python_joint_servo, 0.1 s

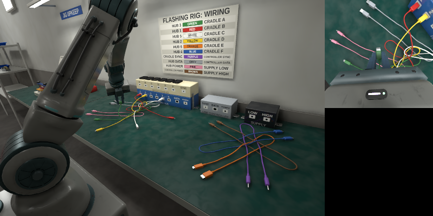R joints 14 39 60 110 -47 31 12, 512 323 71, 23 37 -90, 85 -53 0, 15. Torso joints 460. Base. Camera 22 -413 382, 68 61 -40, 64 -77 -9
arm.servo_j([0.237, 0.677, 1.048, 1.918, -0.823, 0.537, 0.212])
arm.gripper.move(0.015)
torso.move(0.460)
base.move(0.000, 0.000, 0.000)

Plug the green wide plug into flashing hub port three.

arm.servo_j([0.088, 0.609, 0.845, 1.864, -0.847, 0.517, 0.543])
arm.gripper.move(0.000)
